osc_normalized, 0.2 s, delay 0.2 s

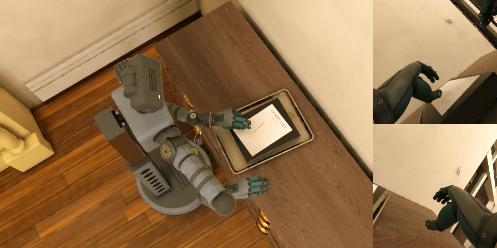R 277 -419 138, 73 -30 -62, 57 -23 79, 62, tips 14 9 124, 21 85 125, 4 86 126, -12 86 121, -27 87 110. L 373 -174 92, 67 -50 -55, -45 33 -83, 26, tips 15 -26 125, 24 -67 126, 6 -67 125, -10 -40 66, -22 -39 60. Camera 24 -700 1963, 7 34 -94, 85 -51 -12

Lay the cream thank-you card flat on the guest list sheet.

[0.001, 0.003, 0.001, 0.000, 0.000, 0.000, -0.29, 0.000, 0.000, 0.000, 0.000, 0.000, 0.000, 0.000, 0.000, 0.000, 0.000, 0.000, 0.000, 0.000, 0.000, 0.000, -0.039, 0.215, 0.133, -0.054, -0.052, -0.073, -0.15, 0.000, 0.051, 0.000, 0.000, -0.047, 0.000, 0.000, -0.052, 0.000, 0.000, 0.000, 0.000, 0.000, 0.000, 0.000]
